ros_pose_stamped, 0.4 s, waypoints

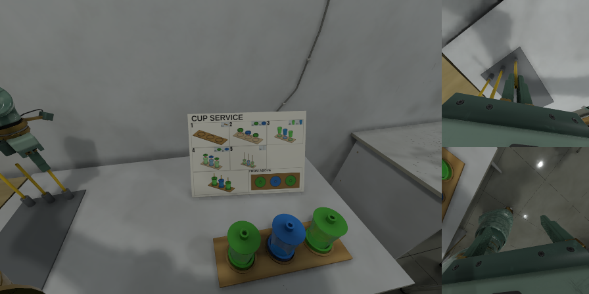R 324 -336 236, 0 -1 -100, -4 -100 1, 102. L 286 710 164, 1 -1 -100, -10 -99 1, 7. Base. Head 27 37. Camera 183 39 540, 71 36 -60, 46 -89 0
right_pose: {position: {x: 0.3235, y: -0.3358, z: 0.2355}, orientation: {x: 1.000, y: -0.022, z: 0.002, w: 0.007}}
right_gripper: {position: 0.1019}
left_pose: {position: {x: 0.2858, y: 0.7101, z: 0.1638}, orientation: {x: 0.999, y: -0.052, z: 0.003, w: 0.006}}
left_gripper: {position: 0.0072}
base: {forward: 0.0000, left: 0.0000, turn_left: 0.000}
head: {pan: 0.473, tilt: 0.648}

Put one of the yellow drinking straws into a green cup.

right_pose: {position: {x: 0.3237, y: -0.3356, z: 0.2356}, orientation: {x: 1.000, y: -0.022, z: 0.002, w: 0.007}}
left_pose: {position: {x: 0.2858, y: 0.7100, z: 0.1797}, orientation: {x: 0.999, y: -0.052, z: 0.005, w: 0.006}}
left_gripper: {position: 0.0067}
base: {forward: 0.0001, left: -0.0001, turn_left: 0.000}
